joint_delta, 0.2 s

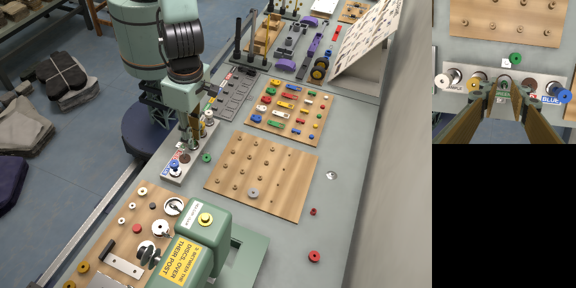R joints 48 43 120 1 17 -48, 470 -494 844, 1 0 -100, -1 -100 0, 29. Torso joints 149. Base. Camera 817 -1062 1590, -27 59 -76, 91 42 0

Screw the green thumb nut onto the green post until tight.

R500486497501519499500 B500500500
